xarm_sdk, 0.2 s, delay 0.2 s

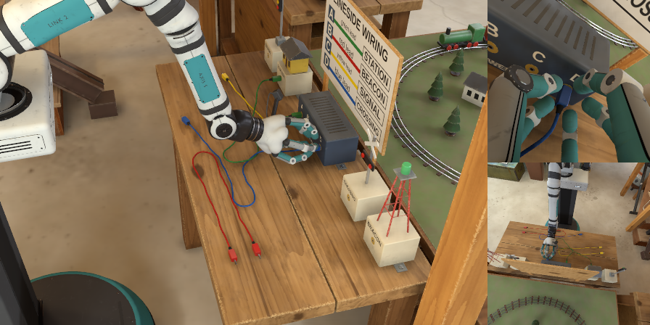R 767 -35 61, 91 -4 -42, -19 -93 -31, 31, tips 0 -24 146, 21 -7 145, 14 18 146, -13 20 146, -22 -10 146. Base. Camera 293 -1124 997, 20 73 -65, 96 -27 0
arm.set_servo_cartesian([766.8, -34.7, 61.1, -143.7, -58.3, -43.4])
arm.set_gripper_position(169)
arm.move_thumb(0.0, -24.4, 145.7)
arm.move_index(21.0, -7.0, 145.2)
arm.move_middle(13.8, 18.4, 145.6)
arm.move_ring(-12.8, 20.0, 145.8)
arm.move_little(-21.8, -9.9, 145.5)
base.move(0.0, 0.0, 0.0)

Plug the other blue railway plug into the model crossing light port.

arm.set_servo_cartesian([734.9, -22.4, 86.2, -146.3, -57.8, -33.8])
arm.set_gripper_position(237)
arm.move_thumb(0.0, -29.4, 146.3)
arm.move_index(28.8, -9.0, 146.5)
arm.move_middle(17.5, 24.4, 146.5)
arm.move_ring(-18.1, 24.5, 146.7)
arm.move_little(-29.4, -9.3, 147.0)
base.move(-0.2, 0.0, 0.0)
